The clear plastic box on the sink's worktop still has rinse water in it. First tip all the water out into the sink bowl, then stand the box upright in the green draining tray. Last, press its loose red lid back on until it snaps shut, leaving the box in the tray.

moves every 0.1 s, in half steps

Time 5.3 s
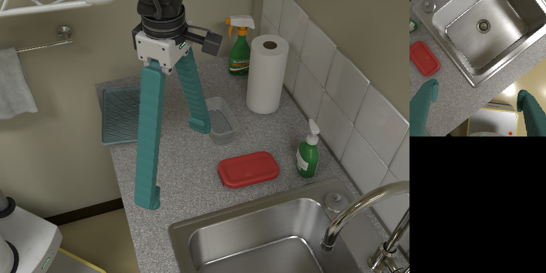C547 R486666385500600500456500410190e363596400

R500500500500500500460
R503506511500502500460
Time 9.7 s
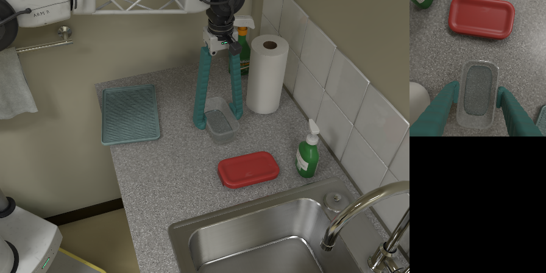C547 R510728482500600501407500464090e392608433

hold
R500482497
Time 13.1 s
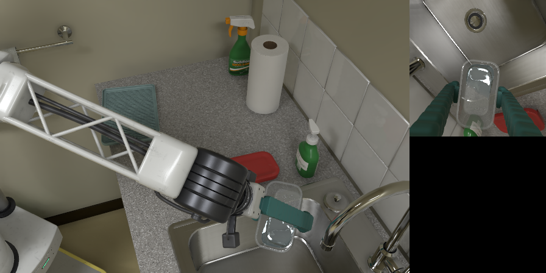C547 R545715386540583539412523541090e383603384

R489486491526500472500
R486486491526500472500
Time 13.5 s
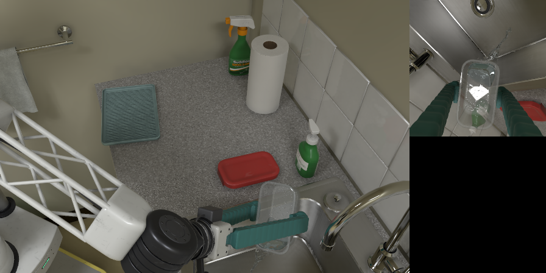C547 R542712383558560555419534548090e374601379

R485484487526500475500
R483482486526500472500
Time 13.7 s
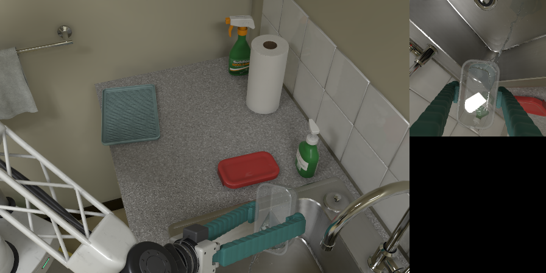C547 R541711382562552559422536551090e373601376

R482480484526498472500
R483482483529498472500
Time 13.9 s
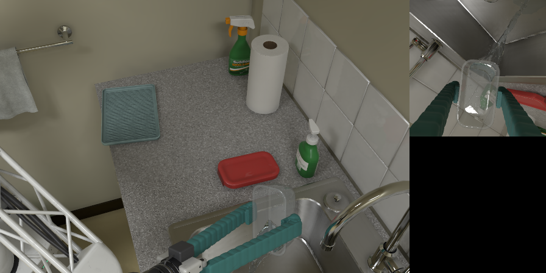C547 R538708380568536564427540555090e374602372

R483482483529498472500
R482484481527498471500
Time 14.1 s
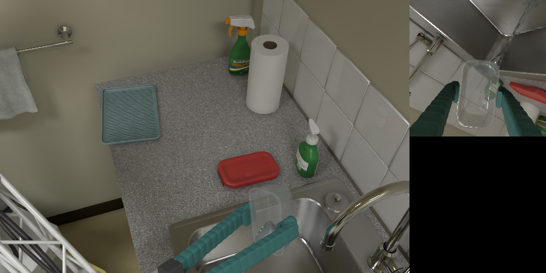C547 R537706378571522567431541560090e377604367

R479482481527498471500
R479486481529498472500
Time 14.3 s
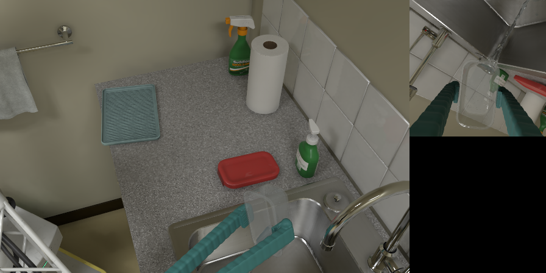C547 R534705376573509568436543564090e381607362

R481488483529496472500
R482490481527496474500
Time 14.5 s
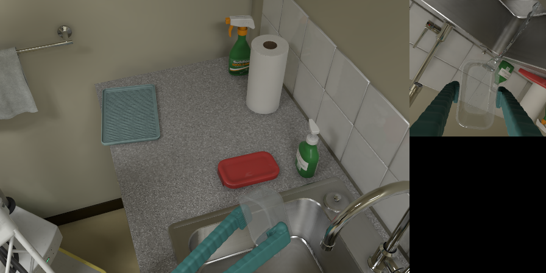C547 R533704375573498568439542567090e386611355

R485494487523496478500
R489496491516498482500
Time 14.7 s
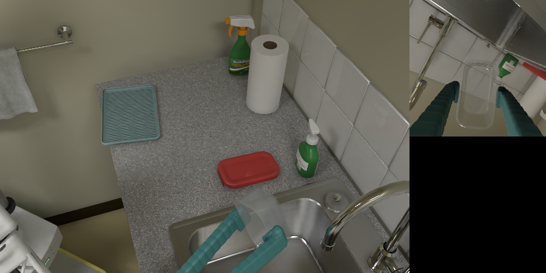C547 R531703372572485568443542571090e392615350

R494498497
R497498500504498496500
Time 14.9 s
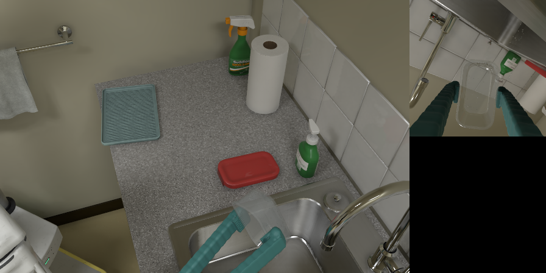C547 R530703372572481567444542571090e395618347

hold
hold
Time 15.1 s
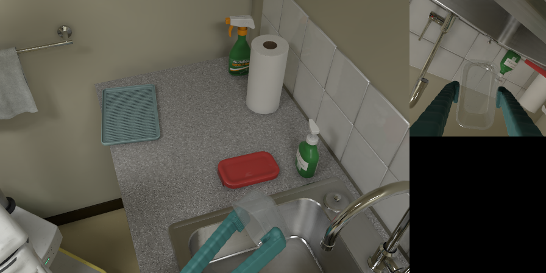C547 R530703372571480568443541571090e396618346

hold
hold
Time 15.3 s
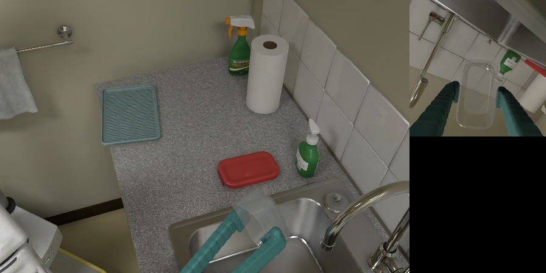C547 R530703372571480568443541571090e396618346

hold
hold
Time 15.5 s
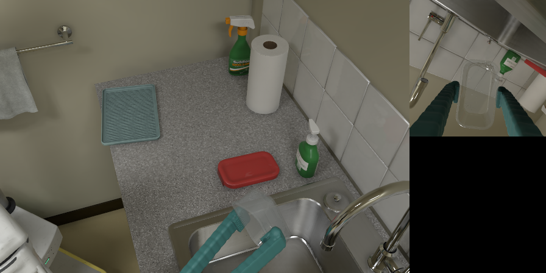C547 R530703372571481568443541571090e396618346

R493500510494498506500
R485500520488498511500
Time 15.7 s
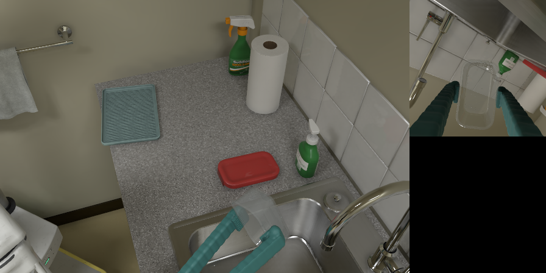C547 R529703374571483569442542570090e395618347

R478500532481496518500
R472502540476494524500
